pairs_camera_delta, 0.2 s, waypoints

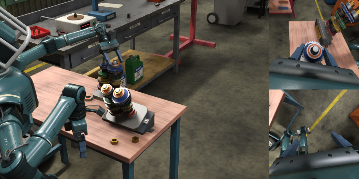R -196 198 1270, 2 89 46, 32 43 -84, 110. L -105 -150 1924, 41 88 -22, -83 27 -49, 64. Base. Camera 985, -2 -89 -46

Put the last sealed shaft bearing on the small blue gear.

R: position x=+0 y=+0 z=+0 | L: position x=-10 y=-30 z=-10 rotation rx=+0.1 ry=-1.9 rz=-1.2 | base forward=+0 left=+0 turn_left=+0.0
